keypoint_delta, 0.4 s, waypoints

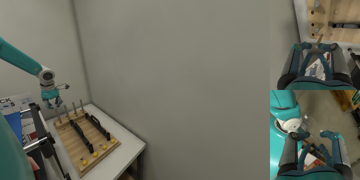R 117 -271 -416, 13 98 -14, -68 -1 -73, 40, tips 0 -27 123, 27 0 123, 0 27 123, -27 0 123. L -495 326 533, -20 96 19, 98 20 6, 28, tips 0 21 123, 20 0 123, 0 -20 123, -20 0 123. Base. Head 43 23. Camera 500, 0 39 92, 100 0 0

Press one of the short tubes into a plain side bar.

R500500500503500504497500497i500500500m500500500r500500500 L500598501493499499502500499t500500500i501500500m500500501r500500500 B500500500 E499500
